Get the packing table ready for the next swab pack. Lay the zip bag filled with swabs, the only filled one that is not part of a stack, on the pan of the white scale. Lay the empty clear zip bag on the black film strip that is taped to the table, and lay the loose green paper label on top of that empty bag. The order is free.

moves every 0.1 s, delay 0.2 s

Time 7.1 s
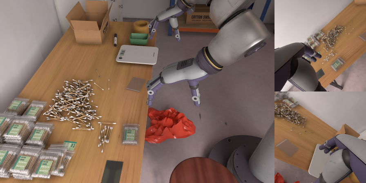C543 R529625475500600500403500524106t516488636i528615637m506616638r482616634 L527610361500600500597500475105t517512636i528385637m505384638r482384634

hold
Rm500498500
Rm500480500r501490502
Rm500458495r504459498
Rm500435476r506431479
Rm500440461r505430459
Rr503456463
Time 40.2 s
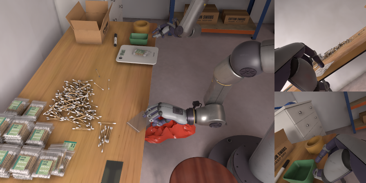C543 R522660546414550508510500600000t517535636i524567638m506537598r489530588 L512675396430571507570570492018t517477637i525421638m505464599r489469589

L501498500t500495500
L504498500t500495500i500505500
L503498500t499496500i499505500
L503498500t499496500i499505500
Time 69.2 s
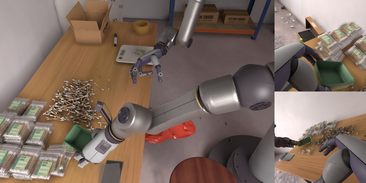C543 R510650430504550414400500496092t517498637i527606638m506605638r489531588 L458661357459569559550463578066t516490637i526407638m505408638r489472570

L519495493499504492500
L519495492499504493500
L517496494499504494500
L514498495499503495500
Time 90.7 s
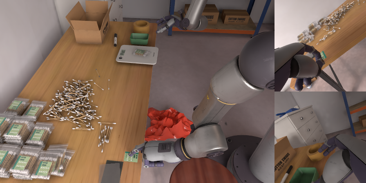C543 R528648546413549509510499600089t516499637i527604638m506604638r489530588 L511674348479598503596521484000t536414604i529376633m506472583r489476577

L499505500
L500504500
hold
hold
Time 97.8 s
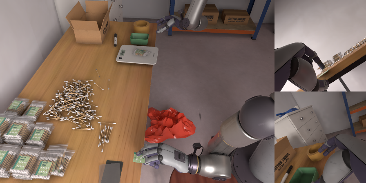C543 R528648546413549509510499600089t516499637i527604638m505604638r489530588 L506674352417554508554584494008t517470637i524427638m505463599r489469588

L503499500t500494500i499506500
L503499500t500493499i500506499
L503498500t500493499i500506499
L502498499t500493499i500506500
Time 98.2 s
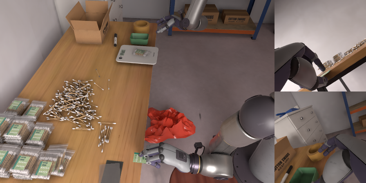C543 R528648546413549509510499600089t516499637i527604638m505604638r489530588 L507673351417555508554584494000t517463638i524434639m506463599r489469588

L502499499t499494499
Lt499494499i500504500
Lt499494499i500505499
Li500505499
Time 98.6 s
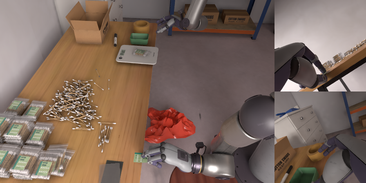C543 R528648546413549509510499600089t516499637i527604638m506604638r489530588 L508673351417555508554584494000t518459637i523441638m506463599r489469588

Lt499494499i500505499
Lt499493499i500505499
Lt499492499i500506498
Lt499491499
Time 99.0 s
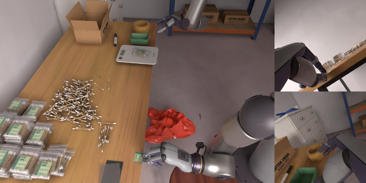C543 R528648546413549509510499600089t516499637i527604638m506604638r489530588 L508673351417555508554584494000t518458638i523443639m505462599r489469588

Lt499492497m500501499
Lt500487495i499511496m500502496r500501496
L499499500500500499500t501482493i499516494m500502495r500502495
L498491501500500495500t501481493m500502495
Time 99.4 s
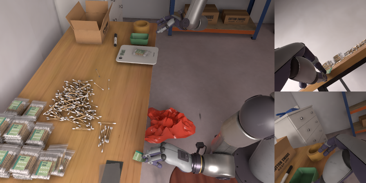C543 R528648546413549509510499600089t516499637i527604638m506604638r489530588 L508673351417555508554584494000t517457639i523443638m505462600r489469588

L496482501500500489500m500502495r500501495
L495477501499500486500m500502495r500501495
L494476501498500486500m500502495r500501495
L495479501498500489500m500502495r500501495
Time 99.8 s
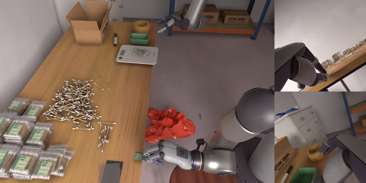C543 R528648546413549509510499600089t516499637i527604638m506604638r489530588 L508669351421561508561579494000t517458638i523445638m506463597r489471583

L496483501499500492500i499514494m500502495r500501495
L497491500r500501495
Lm500502495r500500495
Lr500500496
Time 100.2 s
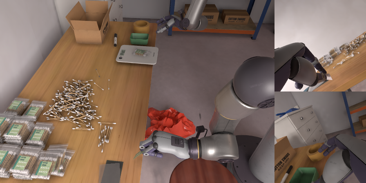C543 R528648546413549509510499600089t516499637i527604638m505604638r489530588 L506661352432573507573568493000t516457638i523446638m506463596r489472577

L500500500
L498500499499500500500m500502495r500499498
L489500493499497499500
L477499486499494498500
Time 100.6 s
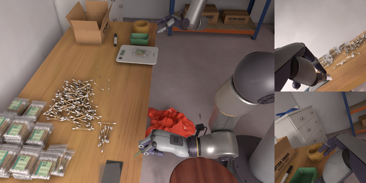C543 R528648546413549509510499600089t516499637i527604638m506604638r489530588 L505660352433574507574567492000t516457638i523445638m505463596r489473571

L466498480498492498500
L459498475499490498500
L457498473500489499500m500502495
L459500474501489499500
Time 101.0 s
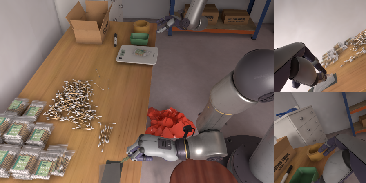C543 R528648546413549509510499600089t516499637i527604638m506604638r489530588 L494660344435576499576565498000t516457638i523445638m506463595r489472571

L473508482501492499500m500502495
L489518490501496500500
L501519496
L507515500500499500500m500502495
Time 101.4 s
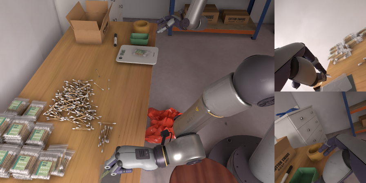C543 R528648546413549509510499600089t516499637i527604638m506604638r489530588 L480662334436577492576564509000t517456638i523445638m506463595r489472571

L506508501
hold
hold
hold
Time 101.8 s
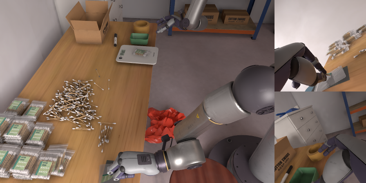C543 R528648546413549509510499600089t516499637i527604638m505604638r489530588 L482667334436577491576564510000t517456638i523445638m506463595r489472571

Lt501485495i499513495m500501496r500500501
L500499500t501494497i500503498m500501499r500500508
Lt500505499i501492500m500501501r500500513
L500499500t500508499i501494499m500500504r500499513
L501499500t499509499i501487499m500500502r500497510
L503498500t499507500i501492499m500499503r500497506
L509498501i500495500
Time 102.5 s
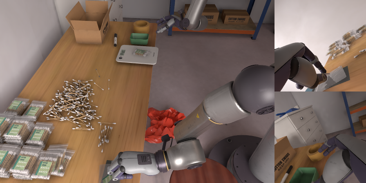C543 R528648546413549509510499600089t516499637i527604638m506604638r489530588 L482667334436577491576564510000t518458636i523440638m505464596r489472582

L515497502t500500501
L520494502
L521491502
L524483502
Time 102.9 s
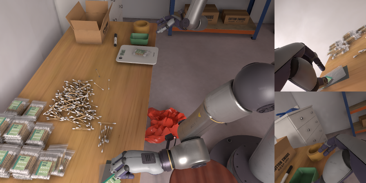C543 R528648546413549509510499600089t516499637i527604638m505604638r489530588 L486666334436577491576564510001t517465637i524433638m505463598r489469588

L526477503
L528470503
L529468503
L528467503
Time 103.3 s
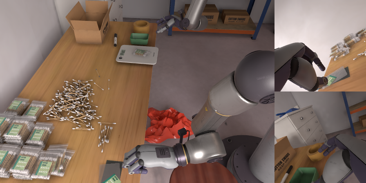C543 R528648546413549509510499600089t516499637i527604638m506604638r489530588 L496659336436577491576564510000t517465637i524433638m506463599r489469588

L525471503
L519478502
L512485502
L506493500
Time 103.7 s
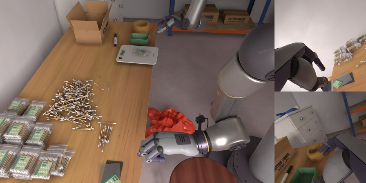C543 R528648546413549509510499600089t516499637i527604638m506604638r489530588 L508645337436577491576564510000t517465637i524433638m505463599r489469588

L502498500
hold
hold
L502499500t500506500i501494501
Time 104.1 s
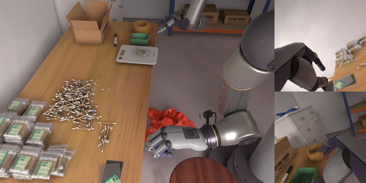C543 R528648546413549509510499600089t516499637i527604638m506604638r489530588 L512641338436577492576564510000t517465637i524433638m506463599r489469588

L505497500t500511500i501489501
L507495501t500516499i502484500
L507495501t500517500i502483500
L508495501
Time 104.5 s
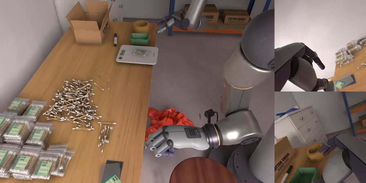C543 R528648546413549509510499600089t516499637i527604638m505604638r489530588 L513640338436577491576564510011t517472637i525425639m505463599r489469588

L508494501t500507500
L508495501
L507496501
L506497501
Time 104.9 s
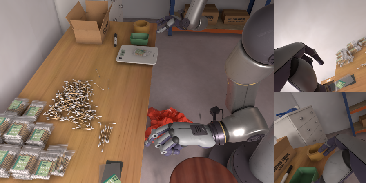C543 R528648546413549509510499600089t516499637i527604638m505604638r489530588 L517638338436577492576564510032t517486637i526411638m506463599r489469588

L505497500
L503498500
hold
hold
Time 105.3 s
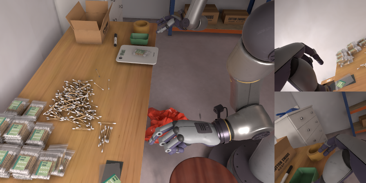C543 R528648546413549509510499600089t516499637i527604638m505604638r489530588 L519636339436577492576564510032t517486637i526411638m506463599r489469588

hold
hold
hold
hold
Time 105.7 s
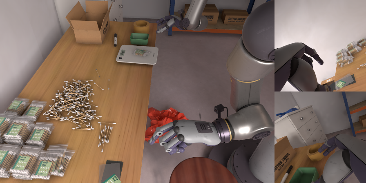C543 R528648546413549509510499600089t516499637i527604638m506604638r489530588 L519636339436577492576564510032t517486637i526411638m506463599r489469588

hold
hold
hold
hold
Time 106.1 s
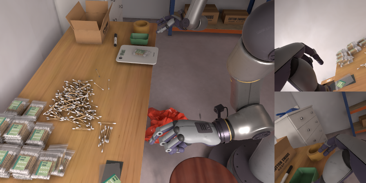C543 R528648546413549509510499600089t516499637i527604638m506604638r489530588 L519636339436577492576564510032t517486637i526411638m506463599r489469588

done
